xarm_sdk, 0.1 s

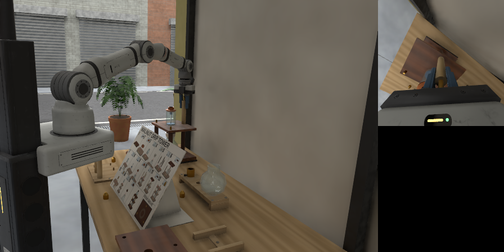R 802 55 1014, 0 0 -100, 23 -97 0, 23. Base. Camera -591 -984 1293, 79 57 -22, 59 -81 3
arm.set_servo_cartesian([802.1, 55.4, 1013.9, 179.9, 0.1, 13.4])
arm.set_gripper_position(179)
base.move(0.0, 0.0, 0.0)

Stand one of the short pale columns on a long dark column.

arm.set_servo_cartesian([801.9, 55.6, 1009.5, 179.8, 0.1, 13.3])
arm.set_gripper_position(114)
base.move(0.2, 0.0, 0.0)
